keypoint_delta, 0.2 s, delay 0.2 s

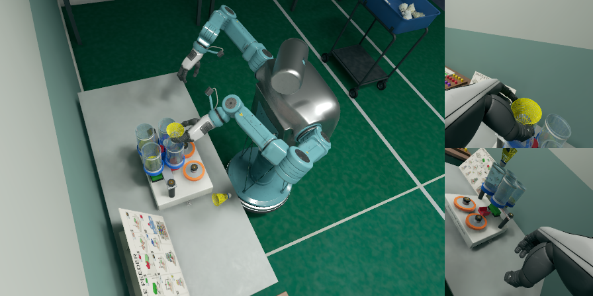R -13 1028 993, 0 100 1, -77 1 -64, 42, tips 15 18 125, 21 76 125, 4 75 125. L -38 905 602, -73 64 25, 32 0 95, 32, tips 15 -15 125, 15 -78 125, 6 -45 63. Base. Camera 1330, 11 85 52, 99 -13 0

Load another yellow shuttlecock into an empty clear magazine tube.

R500500500504500503497500497t500500500i500500500m500500500 L500545500497501486506501515t500493499i500507499m500500500
